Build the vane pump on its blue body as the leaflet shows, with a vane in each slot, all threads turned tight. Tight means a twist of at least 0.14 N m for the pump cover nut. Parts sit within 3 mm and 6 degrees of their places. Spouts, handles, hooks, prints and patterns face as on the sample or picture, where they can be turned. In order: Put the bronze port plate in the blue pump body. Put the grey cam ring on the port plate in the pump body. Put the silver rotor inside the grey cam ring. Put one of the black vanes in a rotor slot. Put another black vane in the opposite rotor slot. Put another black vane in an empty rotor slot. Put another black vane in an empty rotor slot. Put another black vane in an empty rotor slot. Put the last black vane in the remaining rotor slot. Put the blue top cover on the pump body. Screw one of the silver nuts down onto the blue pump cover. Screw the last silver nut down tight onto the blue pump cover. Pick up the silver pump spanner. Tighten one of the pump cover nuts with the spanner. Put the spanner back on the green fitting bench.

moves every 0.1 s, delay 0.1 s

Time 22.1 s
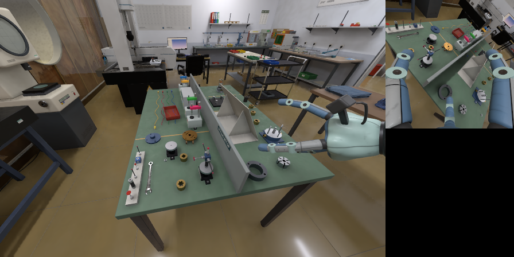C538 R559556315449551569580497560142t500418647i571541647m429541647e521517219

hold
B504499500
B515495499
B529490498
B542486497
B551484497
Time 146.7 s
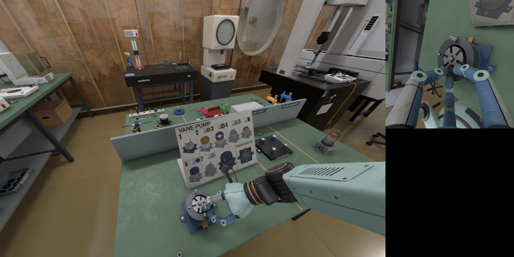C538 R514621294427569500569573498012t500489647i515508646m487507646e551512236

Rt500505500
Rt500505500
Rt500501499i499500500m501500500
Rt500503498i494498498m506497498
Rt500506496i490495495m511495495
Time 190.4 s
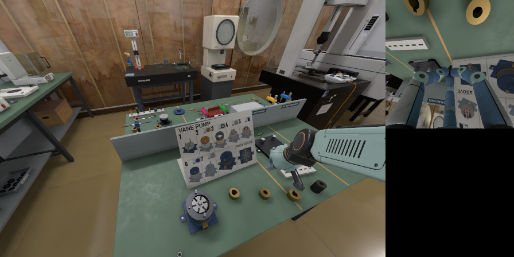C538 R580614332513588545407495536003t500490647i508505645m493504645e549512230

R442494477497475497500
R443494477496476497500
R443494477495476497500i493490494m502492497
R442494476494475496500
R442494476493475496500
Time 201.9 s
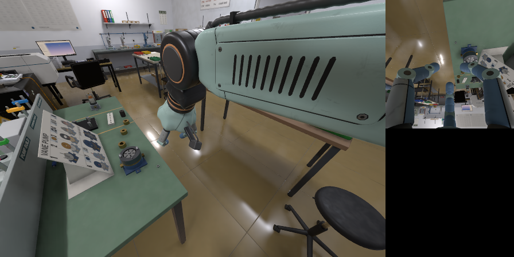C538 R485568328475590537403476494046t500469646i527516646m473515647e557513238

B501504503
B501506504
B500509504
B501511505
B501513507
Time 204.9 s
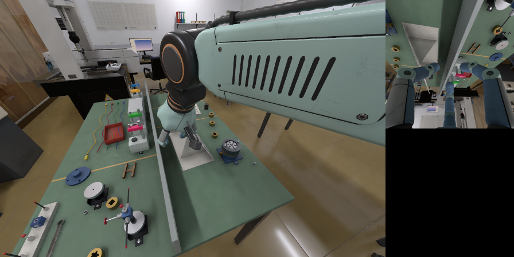C538 R485568328475590537403476494046t500469646i527516646m473515647e557513238

B503539521
B503538521
B504537521
B504537520
B503536519
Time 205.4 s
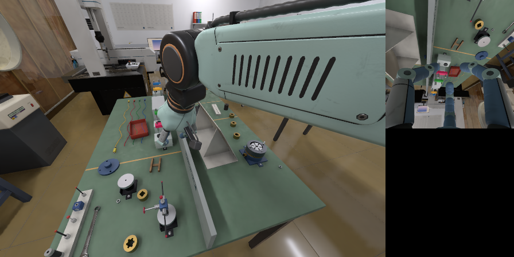C538 R485568328475590537403476494046t500469646i527516646m473515647e557513238

B503535519
B503533519
B503532518
B503531517
B503530516
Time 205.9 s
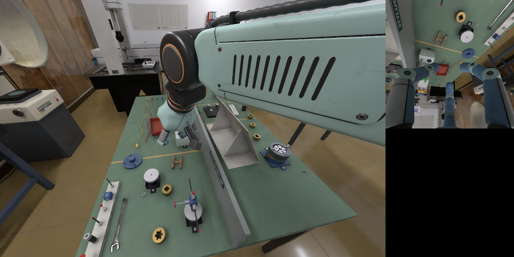C538 R485568328475590537403476494046t500469646i527516646m473515647e557513238

B503528515
B503526514
B502524513
B502522512
B502521512
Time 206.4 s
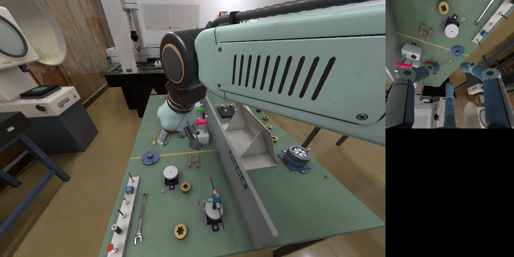C538 R485568328475590537403476494046t500469646i527516646m473515647e557513238

B502519511
B502517509
B502514507
B501512507
B501510506
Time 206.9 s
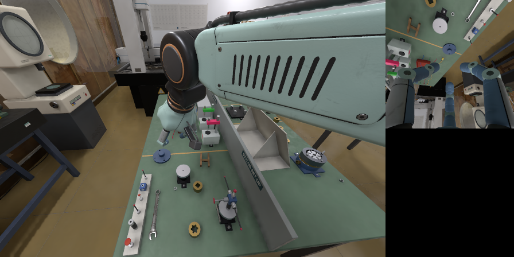C538 R485568328475590537403476494046t500469646i527516646m473515647e557513238

B501508504
B501506503
B500504502
hold
hold
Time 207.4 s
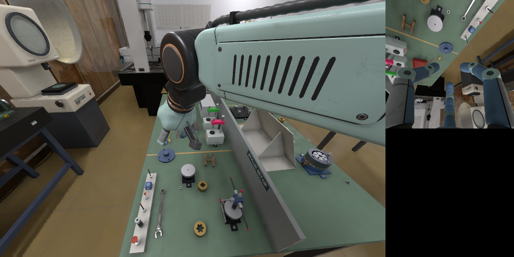C538 R485568328475590537403476494046t500469646i527516646m473515647e557513238

hold
hold
hold
R498505503499501500500
R496511508498503500500
R492521515497505501500
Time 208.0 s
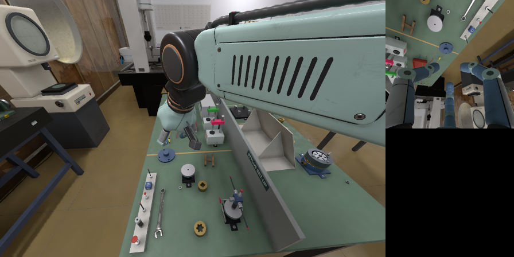C538 R484569329476590536403476496046t500469646i527516646m473515647e555513240

R489529522496507501500
R486539528495509501500
R484545533494511501500
R482548535493512501500
R482550536492512500500
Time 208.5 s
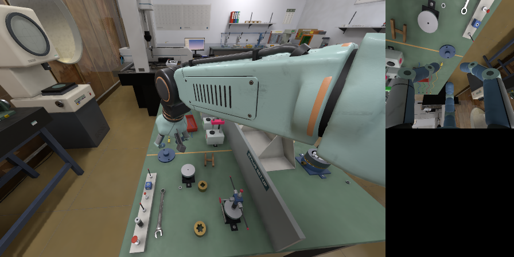C538 R477589343480593531404475514046t500469646i527516646m473515647e541518257

R482549536491512499500
R483549536489513497500
R483549534488513495500
R483548533487512494500
R485542528488510494500
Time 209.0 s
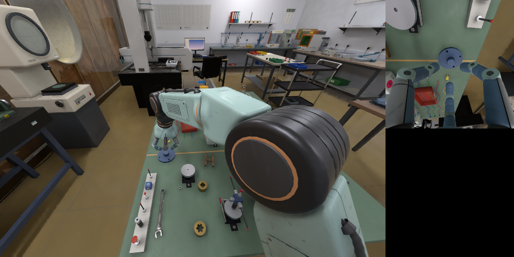C538 R468616362491599514410486541046t500469646i527516646m473515647e521541285

R489534522490508494500
R493522514493506496500
R495514508496504498500
R498506504
hold
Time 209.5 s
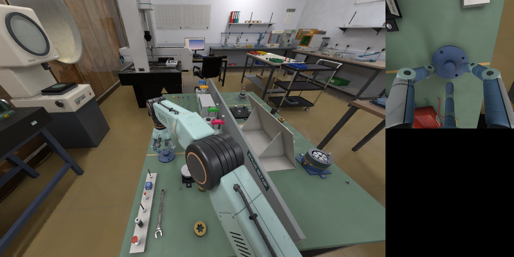C538 R464631370500600499415501553046t500469646i527516646m473515647e511562297

R500499500500500500500
hold
hold
R500504501
R500509501
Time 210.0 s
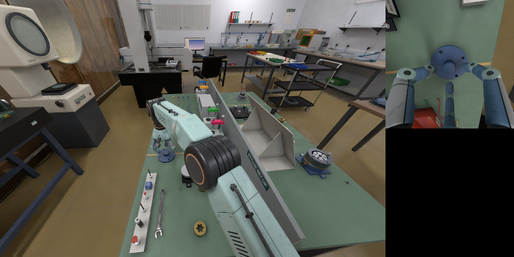C538 R464631370500600499415501553046t500469646i527516646m473515647e511562297

R500513500
R500514500
R500513500
R500510500
R500506500
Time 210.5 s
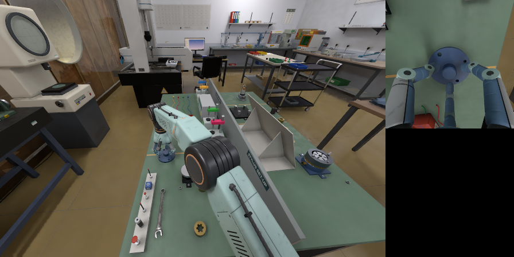C538 R464638370500600499415501553046t500469646i527516646m473515647e511564298

hold
hold
hold
Rt500504500i496498500m504498500
hold
Rt500504500i496497500m504498500
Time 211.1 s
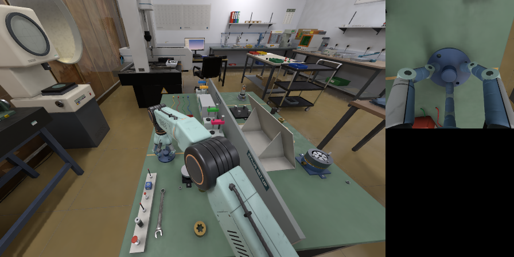C538 R464639370500600499415501553041t500472646i524514646m476514647e511564298

Rt500504500i496497500m504498500
Rt500504500i496497500m504498500
Rt500504500i496498500m504498500
Rt500504500i496498500m504497500
Rt500504500i496498500m504497500
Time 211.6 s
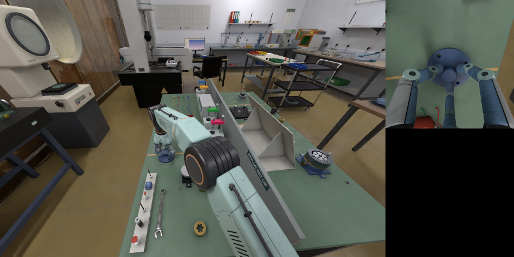C538 R464639370500600499415501553029t500477647i519511647m481511647e511564298

Rt500501500i499500500m501499500
Rt500510496i488493494m513493494
Rt500519490i476486485m524486484
Rt500526485i469482477m532481476
Rt500523488i472484481m528483481
Rt500517492i478487487m522487487
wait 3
R500493500
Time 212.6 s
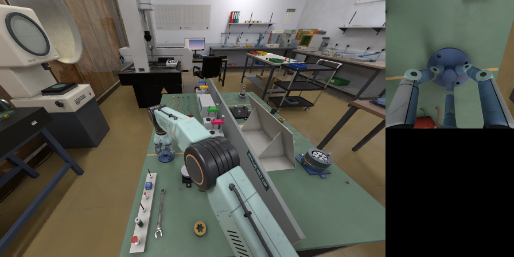C538 R464639370500600499415501553025t500479646i517510646m482511646e511564298

R502486500502500500500
R507477498506499502500
R515468495510498505500t500518491i477486485m523486485
R526459491516496507500t500521489i474485482m526484482
R535455488521495508500t500523488i471483480m529483480
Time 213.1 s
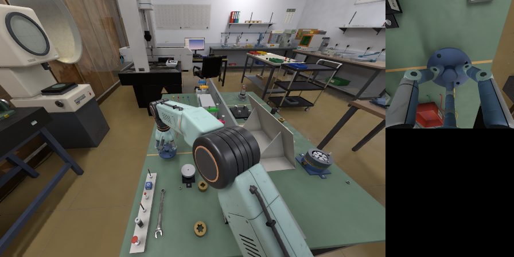C538 R470625369494599515414487549025t500479646i517510646m482510646e521544288

R544457485522494508500t500524486i470483478m530482478
R550462484520494505500
R555470484515494501500
R558477484511494498500
R559481484507495495500
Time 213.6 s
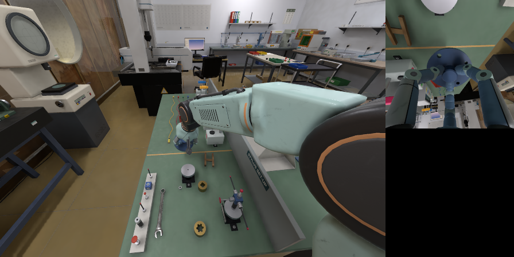C538 R497606362483588545411467530024t500480645i517510646m482510646e544519260

R560482484504495493500
R559481485503495492500
R558480485502496491500
R558479485501496491500
R559479485500496490500
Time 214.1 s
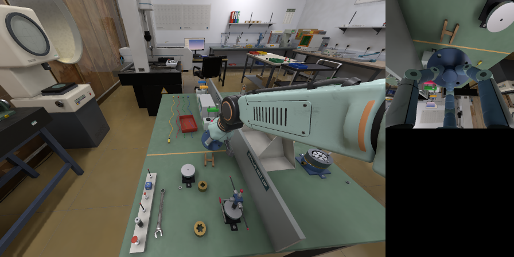C538 R530595353491587549404478520024t500480645i517510646m483510646e553513240

R559479485499495490500
R559481485497495490500
R560486485494495492500
R560492485492494493500
R561502484489493494500
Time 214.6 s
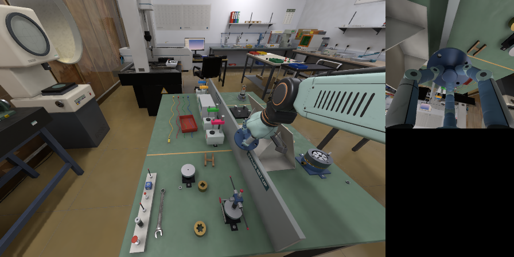C538 R564587344499590543401494510024t500480645i517510646m483511646e550512232

R559512481487492495500
R554522479489491494500
R550529476492491492500
R548532474496492490500
R548533475499491489500
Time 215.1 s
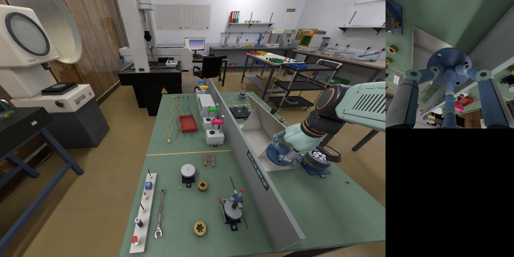C538 R593599330505596528400507494024t500480645i517510646m482511646e550513239

R552528481501490487500
R557521490502490486500
R560512502500490487500
R561504514498489490500
R560500526495489494500
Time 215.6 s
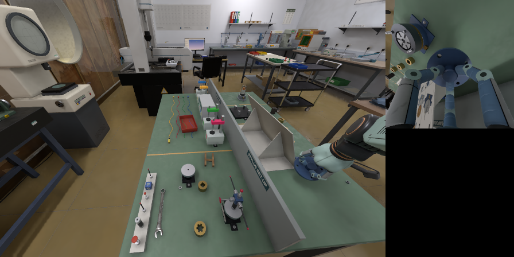C538 R625609327519593532408528474024t500480645i517510646m482511646e557515249

R556500533491489498500
R551502539486489502500
R546504541484489506500
R538505537485491508500
R531504530487493507500
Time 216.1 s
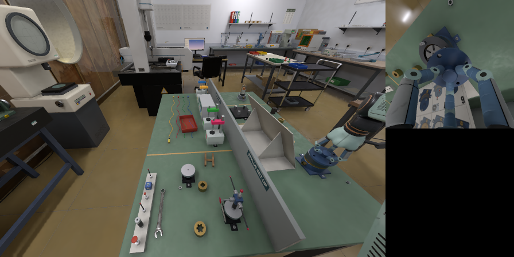C538 R650611345507599510414511451024t500480645i517510646m482511646e586534276

R523502523490494506500
R515501515494496504500
R508500508497498502500
hold
hold
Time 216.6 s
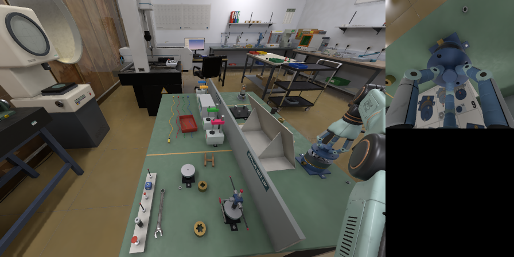C538 R658612352500600499417499445024t500480645i517510646m482511646e600554288

R500499500
R500502500500500500500
R500505500t500523488i470481478m531483478
R500507500500500501500
R500508499
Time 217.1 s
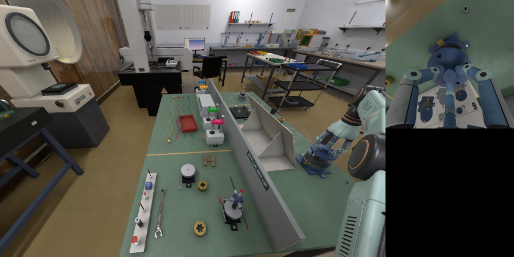C538 R658614352499600499417499445024t500480645i517510646m483511646e600554288

R501508499
R500506500
R500505500
R500503500
R500502500
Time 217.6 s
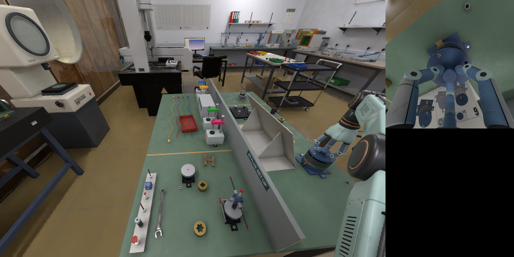C538 R658618352499600499417499445024t500480645i518510646m483511646e600554288

hold
R500501500
R500500500
hold
hold
R499500500
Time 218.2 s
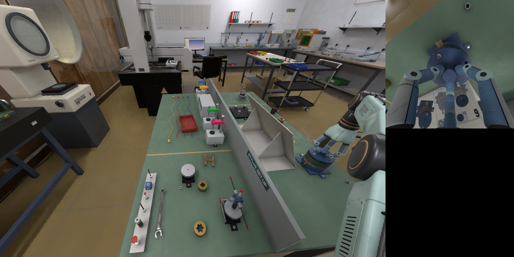C538 R658618352499600499417499445024t500480645i517510646m483511646e600554288

R499502500
R500502500
R500502500
R500501500
hold
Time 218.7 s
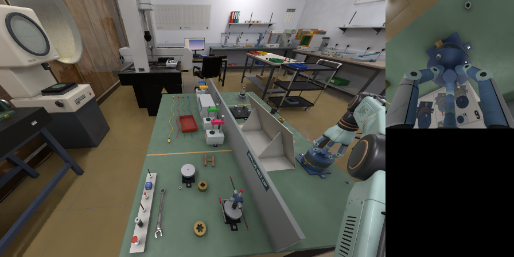C538 R658619352499600499417499445025t500480645i518510646m483511646e599554288

hold
R500501500t500515493i478487486m522487486
Rt500502501i490494497m510494497
Rt500472507i521512507m479512507
Rt500446503i546527503m454527503
Rt500450500i548529500m451528500
Rt500468495i530518497m469517497
Rt500485495i518510494m482510494
